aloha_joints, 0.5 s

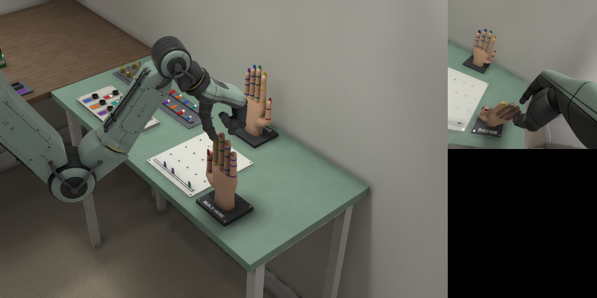R joints 4 21 121 2 -105 -4, 626 -14 248, 0 -2 -100, 100 1 0, 15, tips 20 32 149, 20 79 151, 8 52 90, -13 49 79. Torso joints 650. Base. Camera 159 -1067 1066, 32 73 -60, 91 -41 0
[0.068, 0.368, 2.104, 0.029, -1.826, -0.068, 0.13, 0.020, 0.032, 0.149, 0.020, 0.079, 0.151, 0.008, 0.052, 0.090, -0.013, 0.049, 0.079, 0.650, 0.000, 0.000, 0.000]

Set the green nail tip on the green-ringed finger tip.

[-0.213, 0.273, 2.193, -0.193, -1.820, -0.122, 0.00, 0.020, 0.044, 0.147, 0.022, 0.066, 0.149, 0.008, 0.052, 0.087, -0.013, 0.049, 0.077, 0.650, 0.000, 0.000, 0.000]
